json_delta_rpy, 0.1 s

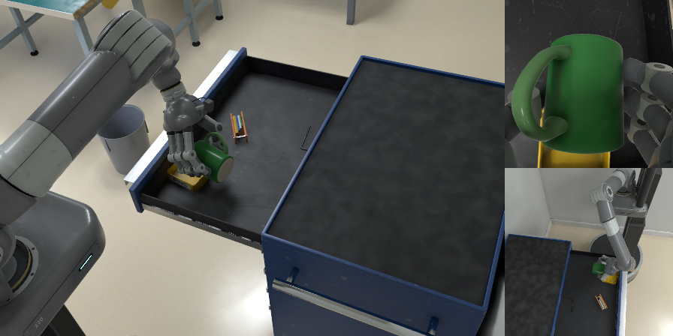R 138 533 89, 47 -23 -85, -15 -97 18, 70, tips 0 -51 176, 30 40 178, 0 42 178, -30 38 178. Camera 726 -226 1062, -35 58 -73, 90 43 -9

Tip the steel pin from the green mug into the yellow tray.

{"arm": {"position": {"x": -2.3, "y": 0.4, "z": -0.5}, "rotation": {"roll": -0.3, "pitch": -2.7, "yaw": 0.2}, "grip": 0.37}}
